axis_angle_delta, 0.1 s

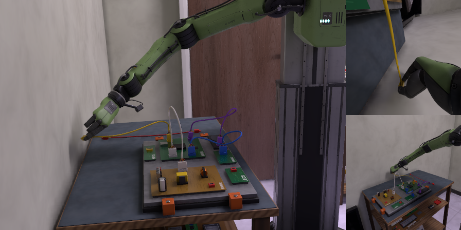R 309 -804 885, 3 -75 -66, 100 8 -4, 4, tips 15 34 124, 15 62 125, 7 45 62, -10 43 56. Base. Camera 1446 -378 1271, -96 -12 -27, -11 99 -5

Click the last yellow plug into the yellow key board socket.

position: 0.0 0.1 2.4; rotation: -0.70 -0.71 0.05 0.5; gripper: 0.0; thumb: 0.2 1.9 -0.7; index: 0.3 -1.9 -0.7; middle: 0.0 0.0 0.0; ring: 0.0 0.0 0.0
base: 0.0 0.0 0.0
